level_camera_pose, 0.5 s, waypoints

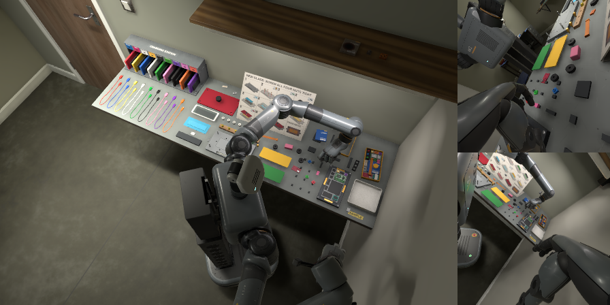R 236 1124 159, 1 97 -24, 50 21 84, 96, tips 17 -13 122, 29 106 123, 6 107 125, -18 107 121. L 396 1438 713, 5 98 -20, 87 5 49, 28, tips 17 -16 108, 27 -77 109, 6 -44 75, -13 -40 66. Base. Camera 2304, -7 88 47, 100 8 0
R559781290501597476550521584096t500500500i500500500m500500500r500500500 L599860428505598480587505549028t500500500i500500500m500500500r500500500 B500500500

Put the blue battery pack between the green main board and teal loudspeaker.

L598861459499599511600501503028t500501500
